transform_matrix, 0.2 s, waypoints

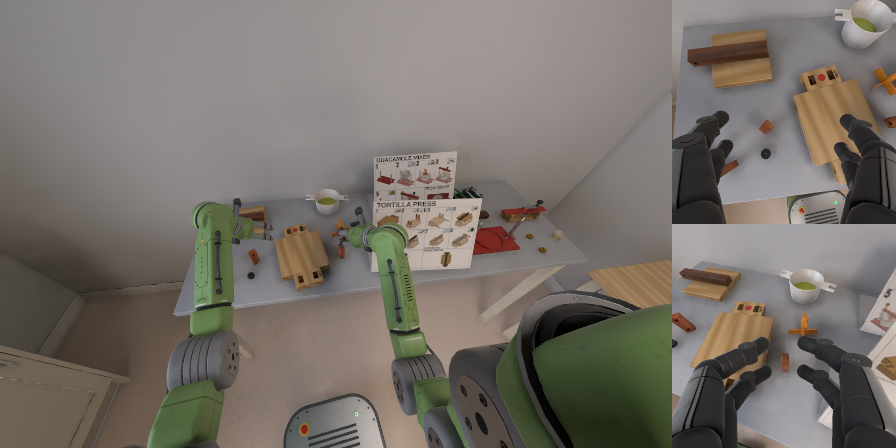R 610 -172 221, 74 20 -65, 26 -96 0, 30, tips 18 -23 146, 18 23 146, -18 23 146, -18 -23 146. L 678 169 220, 52 -11 -85, -21 -98 0, 122, tips 18 69 147, 18 -69 147, -18 -69 147, -18 69 147. Base. Camera 112 -12 829, 66 -15 -74, -22 -98 0
right matrix: 0.623 0.264 0.736 0.610 0.171 -0.964 0.202 -0.172 0.763 0.000 -0.646 0.221; gripper: 0.030; thumb: 0.018 -0.023 0.146; index: 0.018 0.023 0.146; middle: -0.018 0.023 0.146; ring: -0.018 -0.023 0.146
left matrix: 0.831 -0.207 0.517 0.678 -0.174 -0.978 -0.112 0.169 0.529 0.003 -0.849 0.220; gripper: 0.122; thumb: 0.018 0.069 0.147; index: 0.018 -0.069 0.147; middle: -0.018 -0.069 0.147; ring: -0.018 0.069 0.147
base: 0.000 0.000 0.000

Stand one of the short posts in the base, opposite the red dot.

right matrix: 0.623 0.264 0.736 0.610 0.169 -0.964 0.203 -0.173 0.764 -0.002 -0.645 0.221
left matrix: 0.831 -0.207 0.517 0.678 -0.174 -0.978 -0.111 0.168 0.529 0.002 -0.849 0.220
base: 0.018 0.035 -0.041
